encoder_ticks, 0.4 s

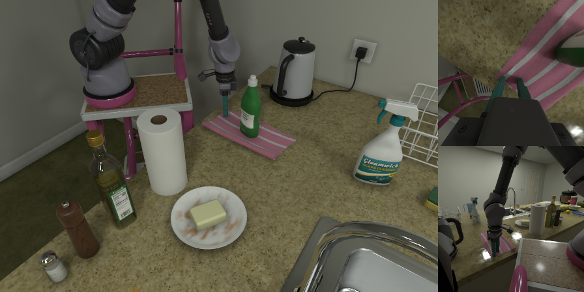R joints -57 38 29 132 -62 24 49, 278 318 14, 0 3 -100, 98 -19 0, 26. Camera 1235 130 683, -74 13 -66, 17 99 0
1395,2477,2377,3549,1342,2324,2609,26

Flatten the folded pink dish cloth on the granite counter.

1393,2475,2367,3554,1335,2310,2619,17
